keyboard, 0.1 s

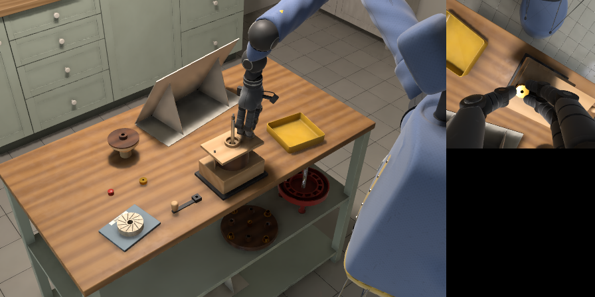R 103 1104 1412, 0 100 0, -43 0 -90, 13, tips 0 -19 175, 15 18 177, -15 17 176. Camera 2122, 1 64 76, 100 -1 0

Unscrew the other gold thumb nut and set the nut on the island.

> q10 x13 thumb 0 -1 1
